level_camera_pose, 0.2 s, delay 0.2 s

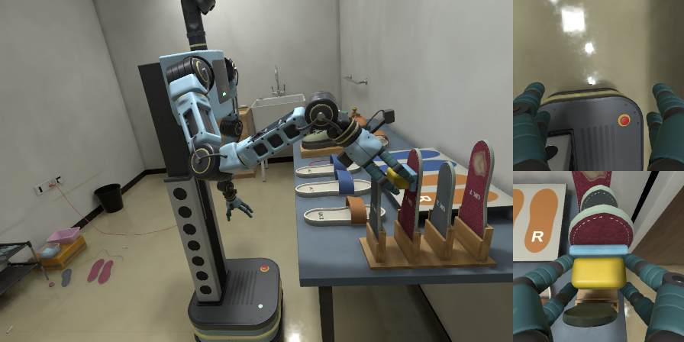R 268 272 552, 67 74 -8, -11 -1 -99, 50, tips 18 -33 130, 19 34 131, -19 33 131, -19 -32 131. L -203 785 1349, 19 96 22, 97 -15 -18, 112, tips 19 66 131, 19 -66 131, -19 -66 131, -19 66 131. Base. Camera 1281, -5 37 93, 99 14 0
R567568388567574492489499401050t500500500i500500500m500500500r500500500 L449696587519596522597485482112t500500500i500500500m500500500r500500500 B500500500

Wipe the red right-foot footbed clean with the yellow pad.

R567564388567574492489499401036t500521495i498468490m498467489r498532489
